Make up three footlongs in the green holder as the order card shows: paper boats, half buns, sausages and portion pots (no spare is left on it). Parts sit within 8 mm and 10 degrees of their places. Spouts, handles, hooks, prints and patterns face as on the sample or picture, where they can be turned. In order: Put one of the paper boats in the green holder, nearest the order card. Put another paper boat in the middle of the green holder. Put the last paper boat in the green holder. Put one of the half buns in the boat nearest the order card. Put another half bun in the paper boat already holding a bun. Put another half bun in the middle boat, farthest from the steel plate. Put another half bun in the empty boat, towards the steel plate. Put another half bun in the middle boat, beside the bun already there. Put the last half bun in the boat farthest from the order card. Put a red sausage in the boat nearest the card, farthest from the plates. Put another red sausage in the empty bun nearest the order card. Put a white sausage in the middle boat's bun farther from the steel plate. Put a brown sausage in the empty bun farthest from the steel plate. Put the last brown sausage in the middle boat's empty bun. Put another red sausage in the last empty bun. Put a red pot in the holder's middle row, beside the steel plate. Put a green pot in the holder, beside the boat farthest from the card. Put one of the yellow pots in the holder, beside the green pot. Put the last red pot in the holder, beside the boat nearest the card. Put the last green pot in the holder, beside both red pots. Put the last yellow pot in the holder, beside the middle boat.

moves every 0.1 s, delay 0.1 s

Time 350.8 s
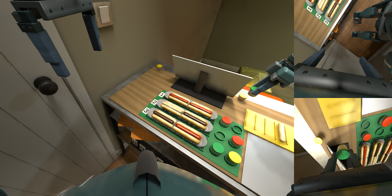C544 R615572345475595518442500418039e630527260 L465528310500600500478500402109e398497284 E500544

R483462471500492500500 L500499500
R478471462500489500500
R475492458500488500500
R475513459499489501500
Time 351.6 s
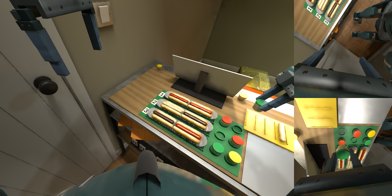C544 R601583320471595512462500407039e635537241 L465527310500600500478500402109e398497284 E500544

R499554499
R500548500
R501537500
R501525500
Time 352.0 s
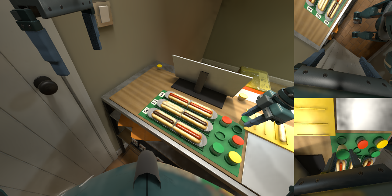C544 R601601320471595512463500407039e635538241 L465528310500600500478500402109e398497284 E500544

R500514500
R500506500
R500502500
hold
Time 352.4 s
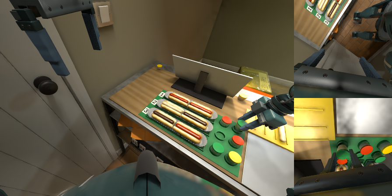C544 R601605320471595512463500407039e635538241 L465528310500600500478500402109e398497284 E500544

hold
R499502500
R499504500
R499506499
R500508500
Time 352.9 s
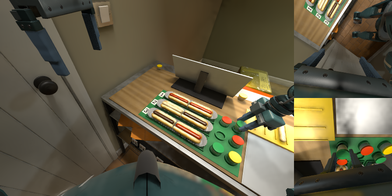C544 R600607320471595512463500407039e635538242 L465528310500600500478500402109e398497284 E500544

R500508500
R500506500
R500503500
R500502500500500500509
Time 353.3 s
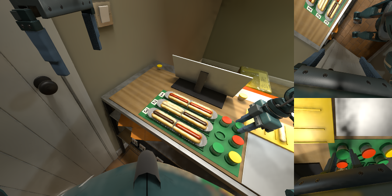C544 R600609320471595512463500407039e635538242 L465528310500600500478500402109e398497284 E500544

hold
hold
hold
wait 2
R500494500
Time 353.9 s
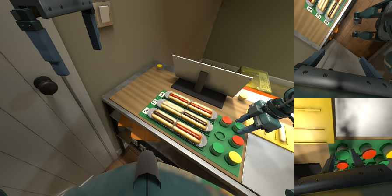C544 R600609320471595512463500407048e635538242 L465528310500600500478500402109e398497284 E500544

R500487500
R500474500
R500463500
R500456500
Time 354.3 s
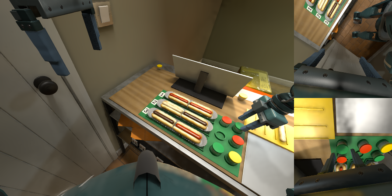C544 R600596320471595512463500407048e635538240 L465528310500600500478500402109e398497284 E500544

R499454500
R499455500
R500455502500499500500
R505455507499494498500
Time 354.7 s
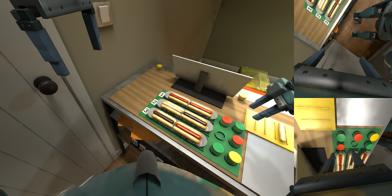C544 R600579320472595512463501407048e635537241 L465528310500600500478500402109e398497284 E500544

R510455515498488496500e495479527
R519458528498479493500
R528462540499471489500
R532478546499466487500
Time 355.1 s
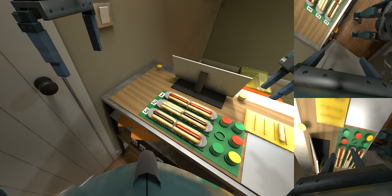C544 R610559334482598501498501400048e631526257 L465528310500600500478500402109e398497284 E500544

R533495548501464486500
R534513548503464487500
R535526548505464487500
R535539548507464487500
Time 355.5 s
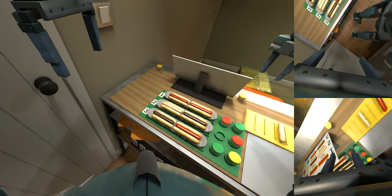C544 R622563352498600500544500410048e620521278 L465528310500600500478500402109e398497284 E500544

R534549546509465488500
R529556538508471490500
R521559528507479493500
R513557516504488496500
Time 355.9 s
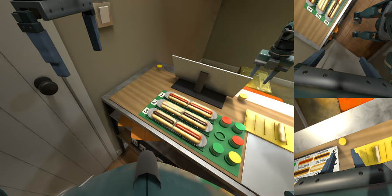C544 R634588369510599512579500438048e614530288 L465528310500600500478500402109e398497284 E500544

R506551506502495498500
R502539501
R501527500
R501516500
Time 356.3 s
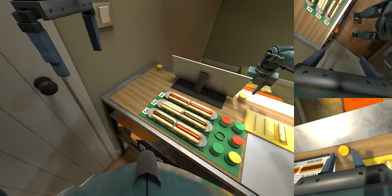C544 R634603370510599513580500440048e613538289 L465528310500600500478500402109e398497284 E500544

R500508500
hold
hold
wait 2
R501503500
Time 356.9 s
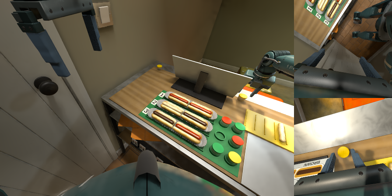C544 R634604370510599514580500440048e613539289 L465528310500600500478500402109e398497284 E500544

R501506500
R501511500
R500513500
R500513500
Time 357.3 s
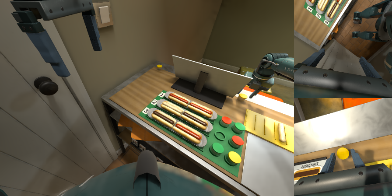C544 R635609370510599514580500440048e612541290 L465528310500600500478500402109e398497284 E500544

R500510500500500500497
R500505501500500500496
R500500501
R500499500500500500497
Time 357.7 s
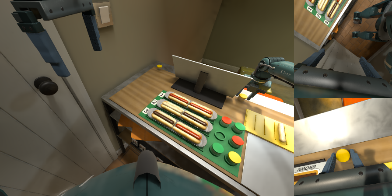C544 R635611370510599514580500440044e612542291 L465528310500600500478500402109e398497284 E500544

hold
R500500499500500500497
R500500500
hold
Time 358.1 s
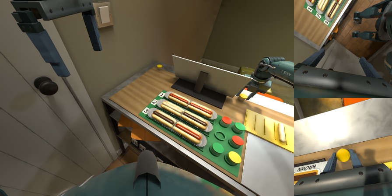C544 R635611370510599514580500440039e612542290 L465528310500600500478500402109e398497284 E500544

hold
R500495500
R500487500e502491498
R500473500e504484496
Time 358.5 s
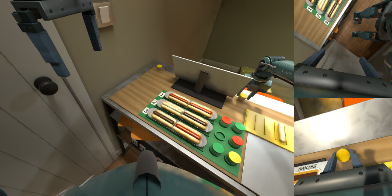C544 R635609370510599514580500440039e612540290 L465528310500600500478500402109e398497284 E500544

R500462500e504481495
R500456500e503480495
R500455500e501481497
R500454500e499481498
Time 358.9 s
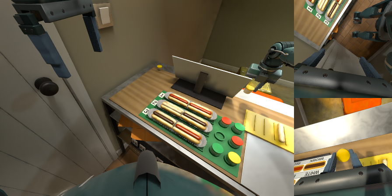C544 R635588370510598514580500440039e614532289 L465529310500600500478500402109e398497284 E500544

R499454499500499500500e498479498
R494454495500496500500e502479493
R488455488500491500500
R478455478500483500500
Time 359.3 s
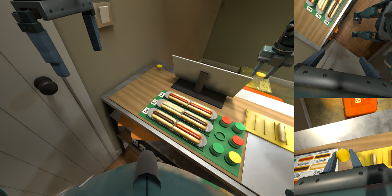C544 R632570368510598515584500445039e615523285 L465528310500600500478500402109e398497284 E500544

R468458468500475500500
R461463461500469501500
R458470458499467501500
R457483457499466501500
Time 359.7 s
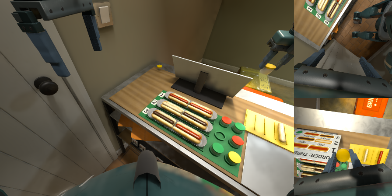C544 R617554352503598518599500485039e625520269 L465528310500600500478500402109e398497284 E500544

R456496457500465501500
R456507456500465501500
R456515456499465500500
R455526457499465501500
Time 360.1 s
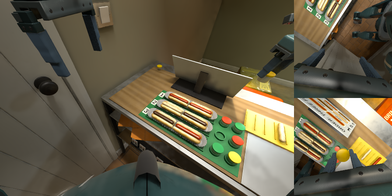C544 R599555333495598517593499536039e631525257 L465528310500600500478500402109e398497284 E500544

R455538458499466501500
R460549461499469501500
R466556466499472501500
R476560476499481501500
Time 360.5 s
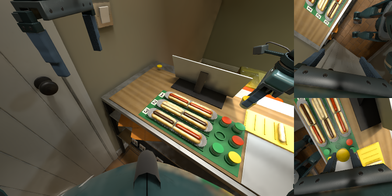C544 R582575316488599512567499574039e633532250 L465528310500600500478500402109e398497284 E500544

R487560487499490501500
R495554494
R498546498
R500535500e499501503
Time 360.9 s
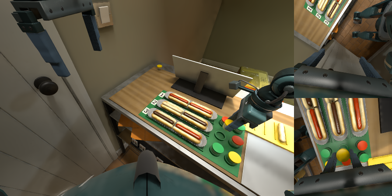C544 R578601313486599510560500580039e634536249 L465528310500600500478500402109e398497284 E500544

R500524500e498500503
R500514500e499500502
R500506500e499501501
Re499500500
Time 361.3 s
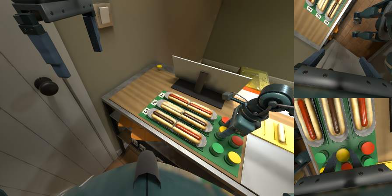C544 R578606312486598510560500580039e634537250 L465529310500600500478500402109e398497284 E500544

R500500500
R500500500
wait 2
R500501500500499500500
R499503499
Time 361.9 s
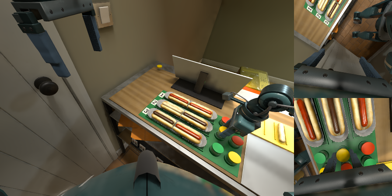C544 R578606312486598510560500580039e634537250 L465528310500600500478500402109e398497284 E500544

R499505499
R499507499
R500507500
R500506500
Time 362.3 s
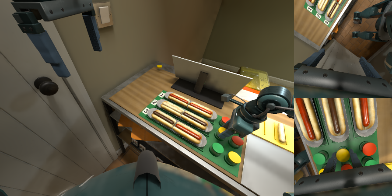C544 R578609312486598510560500580039e633537251 L465528310500600500478500402109e398497284 E500544

R500504500
R500502500501500500509
R501501500
hold
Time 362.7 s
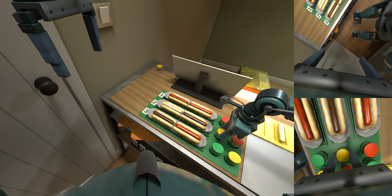C544 R578610312486598511559500580048e633537250 L465528310500600500478500402109e398497284 E500544

R500500500
hold
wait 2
R500495500
R501487499
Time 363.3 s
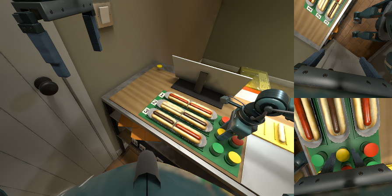C544 R578609312486598511560500580048e633537250 L465528310500600500478500402109e398497284 E500544

R506474496499500499500
R513463491
R525458481498500498500
R536461472497500497540
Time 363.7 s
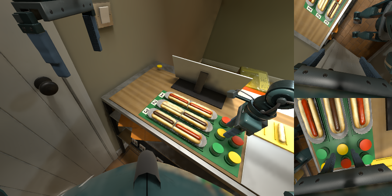C544 R584595308488599510560500580048e635538241 L465528310500600500478500402109e398497284 E500544

R543473467496500496540e499517454
R546486465496500495540e496521455
R546495465496499495540e493521457
R546499465496500495540e490519460
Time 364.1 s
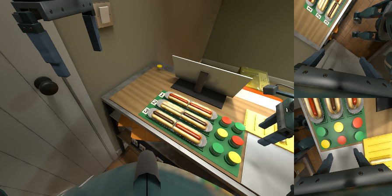C544 R601587295493600506560499580074e633546221 L465528310500600500478500402109e398497284 E500544

R543501468496500496532e490512465
R537501472497500496500e490502470
R525501481498500497500e493496480
R513500491499500498500e497494490
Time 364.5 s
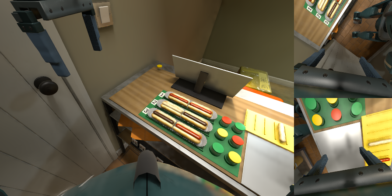C544 R619587282499600501560500580110e629549208 L465529310500600500478500402109e398497284 E500544

R506501497e499497497
Re500498500
hold
hold
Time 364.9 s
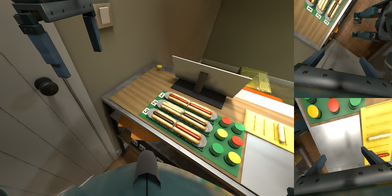C544 R620587281500600501560500580110e629547207 L465528310500600500478500402109e398497284 E500544

hold
hold
hold
hold
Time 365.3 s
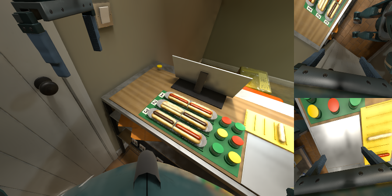C544 R620587281500600501560500580110e629547207 L465528310500600500478500402109e398497284 E500544

hold
hold
hold
hold
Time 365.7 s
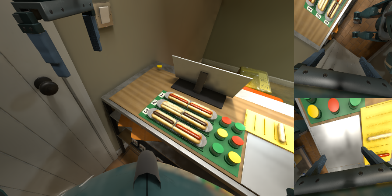C544 R620587281500600501560499580110e629547207 L465528310500600500478500402109e398497284 E500544

done
